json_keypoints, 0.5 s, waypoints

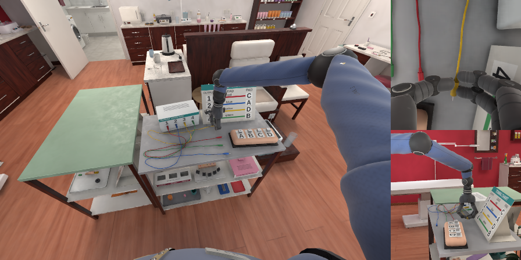R 873 -154 38, 1 0 -100, 99 16 1, 3, tips 0 -14 158, 15 11 160, -15 12 160. Base. Camera 141 -5 754, 70 -1 -72, -2 -100 0
{"arm": {"points": [872.8, -154.8, 157.9, 862.4, -156.3, 37.8, 884.6, -152.6, 38.0], "thumb": [0.0, -13.7, 157.7], "index": [15.2, 11.1, 159.9], "middle": [-15.2, 11.5, 160.0]}, "base": [0.0, 0.0, 0.000]}

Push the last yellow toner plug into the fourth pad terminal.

{"arm": {"points": [818.5, -232.7, 215.7, 843.6, -220.4, 98.5, 863.0, -223.6, 104.1], "thumb": [0.0, -5.2, 152.7], "index": [15.2, 3.3, 155.4], "middle": [-15.2, 4.3, 156.0]}, "base": [0.0, -0.1, 0.000]}
